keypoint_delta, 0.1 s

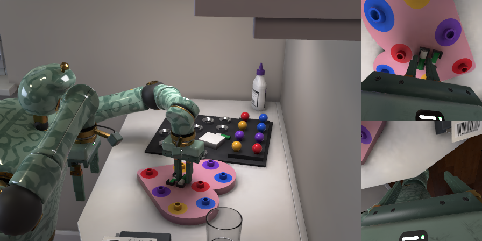R -230 648 982, 0 100 0, -12 0 -99, 110. L 4 768 1182, 1 100 1, -91 1 42, 21. Base. Camera 808, 0 44 90, 100 1 0

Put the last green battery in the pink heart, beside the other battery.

R500500500 L500499500493499504506499498 B500500500
